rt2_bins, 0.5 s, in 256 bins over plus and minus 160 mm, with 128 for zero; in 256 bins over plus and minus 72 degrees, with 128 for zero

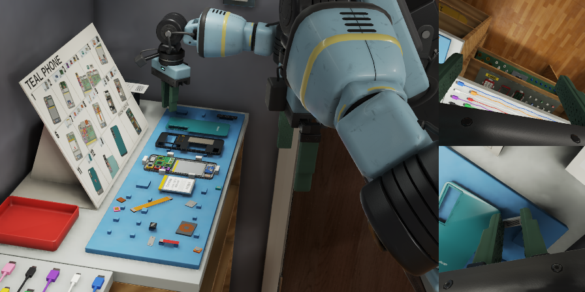R 460 -676 50, 0 0 -100, 54 -84 0, 21. L 330 157 335, 0 0 -100, 0 100 0, 110. Base. Camera 538 923 744, -12 -88 -45, -99 10 7

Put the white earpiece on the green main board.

0 139 193 132 128 128 207 213 128 128 128 128 128 128 0 128 128 128
